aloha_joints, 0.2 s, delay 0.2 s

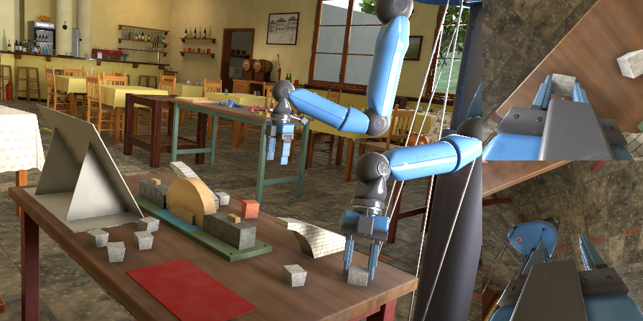R joints 33 -4 114 0 -110 -33, 350 -390 935, 0 0 -100, 0 -100 0, 64. L joints -9 14 68 -17 -69 54, 572 199 822, 28 23 -93, 65 -76 0, 39. Torso joints 785. Base. Camera 1320 815 1227, -56 -81 -20, -83 55 8
[-0.160, 0.250, 1.194, -0.299, -1.210, 0.939, 0.42, 0.571, -0.075, 1.992, -0.004, -1.915, -0.571, 0.68, 0.785, 0.000, 0.000, 0.000]

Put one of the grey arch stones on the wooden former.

[-0.151, 0.236, 1.265, -0.266, -1.271, 0.954, 0.30, 0.483, -0.065, 2.012, -0.015, -1.913, -0.479, 0.68, 0.785, 0.000, 0.000, 0.000]
